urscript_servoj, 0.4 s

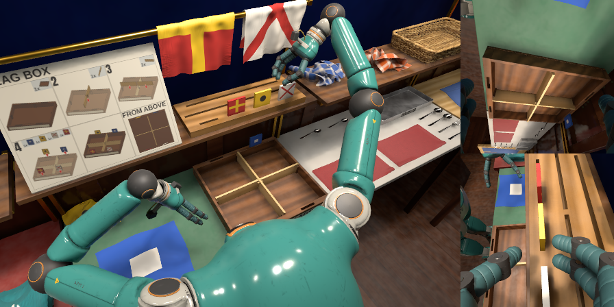R joints 117 77 -64 47 136 -115 23, 501 -343 1282, 0 69 -73, 100 -2 -1, 31, tips 0 -25 145, 12 24 147, -12 24 147. L joints 69 59 -28 136 90 -87 -83, 361 76 1025, 15 -49 -86, 98 21 5, 126, tips 0 75 145, 12 -74 147, -12 -74 147. Torso joints 454. Base. Camera -167 224 1795, 61 -34 -71, -48 -88 2
servoj([2.0440, 1.3518, -1.1215, 0.8218, 2.3814, -2.0039, 0.4086]) # right
rq_move(192) # right
set_thumb([0.000, -0.025, 0.145]) # right
set_index([0.012, 0.024, 0.147]) # right
set_middle([-0.012, 0.024, 0.147]) # right
servoj([1.2043, 1.0231, -0.4840, 2.3743, 1.5724, -1.5187, -1.4445]) # left
rq_move(0) # left
set_thumb([0.000, 0.075, 0.145]) # left
set_index([0.012, -0.074, 0.147]) # left
set_middle([-0.012, -0.074, 0.147]) # left
set_torso([0.454])
set_base([0.000, 0.000, 0.0000])

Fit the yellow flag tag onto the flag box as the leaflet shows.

servoj([2.0060, 1.3563, -1.1322, 0.8985, 2.3964, -1.9265, 0.4284]) # right
rq_move(191) # right
servoj([1.2024, 1.0240, -0.4826, 2.3746, 1.5740, -1.5182, -1.4447]) # left
